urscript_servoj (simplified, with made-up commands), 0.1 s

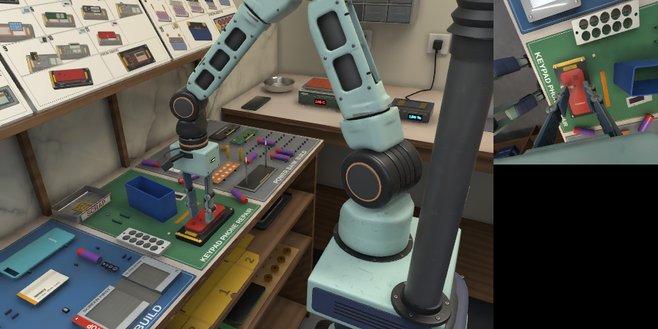R joints 21 22 26 121 -14 40 105, 432 13 50, 0 0 -100, 100 0 0, 34. Torso joints 329. Base. Camera -88 671 623, 45 -76 -47, -87 -49 -4
servoj([0.3640, 0.3810, 0.4558, 2.1070, -0.2527, 0.7030, 1.8312])
rq_move(193)
set_torso([0.329])
set_base([0.000, 0.000, 0.0000])

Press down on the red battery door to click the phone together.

servoj([0.3528, 0.4107, 0.4420, 2.1122, -0.2698, 0.6733, 1.8440])
set_torso([0.328])
